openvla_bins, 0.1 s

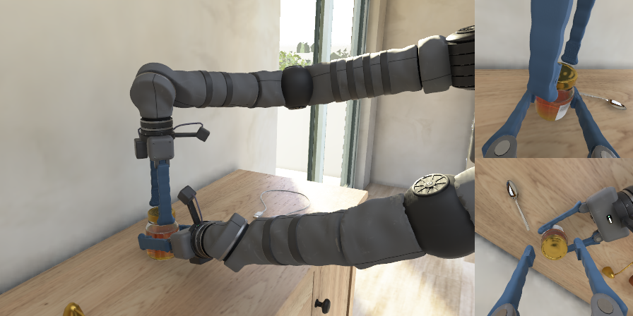R -160 105 865, 0 96 28, 34 26 -90, 87. L -164 169 888, -65 10 75, 73 -18 66, 65. Camera 445, 0 -96 -27

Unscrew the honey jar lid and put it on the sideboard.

128 127 128 128 128 128 97 128 128 128 128 128 128 111
